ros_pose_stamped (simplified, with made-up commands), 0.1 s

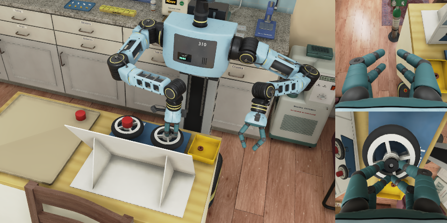R 458 13 100, 0 -1 -100, -98 -20 0, 21, tips 18 -18 130, 19 20 131, -19 4 130, -19 -6 130. L 469 333 141, 65 -1 -76, -1 -100 0, 24, tips 19 20 130, 19 -21 131, -19 -20 131, -19 20 131. Base. Camera 1494 293 1112, -73 -21 -64, -31 95 4
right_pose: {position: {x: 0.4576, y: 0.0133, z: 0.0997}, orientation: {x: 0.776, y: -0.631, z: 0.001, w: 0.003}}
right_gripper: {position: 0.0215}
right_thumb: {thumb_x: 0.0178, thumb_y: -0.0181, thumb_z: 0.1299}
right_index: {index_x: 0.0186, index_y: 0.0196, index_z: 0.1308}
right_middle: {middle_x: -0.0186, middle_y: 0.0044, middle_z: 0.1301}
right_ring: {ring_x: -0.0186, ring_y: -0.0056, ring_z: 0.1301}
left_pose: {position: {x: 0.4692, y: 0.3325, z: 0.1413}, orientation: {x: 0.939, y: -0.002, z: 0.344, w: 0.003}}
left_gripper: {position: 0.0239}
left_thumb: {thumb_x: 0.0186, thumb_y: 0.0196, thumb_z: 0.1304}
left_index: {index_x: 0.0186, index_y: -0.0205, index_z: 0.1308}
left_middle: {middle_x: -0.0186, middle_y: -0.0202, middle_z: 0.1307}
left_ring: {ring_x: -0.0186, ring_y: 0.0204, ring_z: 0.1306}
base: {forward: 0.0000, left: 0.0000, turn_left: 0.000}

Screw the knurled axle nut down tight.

right_pose: {position: {x: 0.4576, y: 0.0136, z: 0.1001}, orientation: {x: 0.774, y: -0.634, z: 0.002, w: 0.002}}
right_gripper: {position: 0.0250}
right_thumb: {thumb_x: 0.0178, thumb_y: -0.0211, thumb_z: 0.1299}
right_index: {index_x: 0.0186, index_y: 0.0226, index_z: 0.1308}
right_middle: {middle_x: -0.0186, middle_y: 0.0074, middle_z: 0.1301}
right_ring: {ring_x: -0.0186, ring_y: -0.0086, ring_z: 0.1301}
left_pose: {position: {x: 0.4690, y: 0.3325, z: 0.1414}, orientation: {x: 0.939, y: -0.002, z: 0.344, w: 0.003}}
left_gripper: {position: 0.0242}
left_index: {index_x: 0.0186, index_y: -0.0212, index_z: 0.1311}
left_middle: {middle_x: -0.0186, middle_y: -0.0204, middle_z: 0.1306}
left_ring: {ring_x: -0.0186, ring_y: 0.0210, ring_z: 0.1305}
base: {forward: -0.0001, left: -0.0002, turn_left: 0.000}
